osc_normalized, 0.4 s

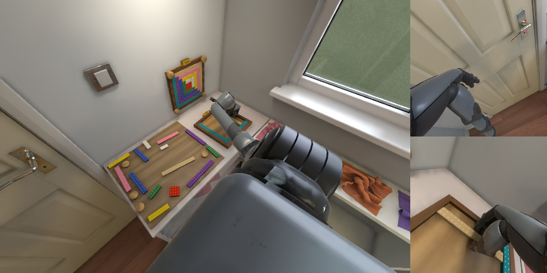R 429 -700 29, 1 0 -100, -1 -100 0, 25, tips 17 26 124, 25 68 125, 6 67 125, -14 43 56. L 495 471 290, 0 0 -100, -100 0 0, 96, tips 17 13 122, 29 -106 123, 6 -107 125, -18 -107 121. Base. Head -50 51. Camera 99 -59 693, 40 -49 -78, -77 -64 0

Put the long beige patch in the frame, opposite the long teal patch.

[0.008, -0.002, 0.006, -0.063, 0.010, 0.000, 0.44, 0.000, 0.000, 0.000, 0.002, -0.006, -0.006, 0.000, 0.000, 0.000, 0.001, -0.010, 0.043, 0.000, 0.000, 0.000, 0.000, 0.000, 0.000, -1.00, 0.000, 0.000, 0.000, 0.000, 0.000, 0.000, 0.000, 0.000, 0.000, 0.000, 0.000, 0.000, 0.000, 0.000, 0.000, 0.000, 0.000]
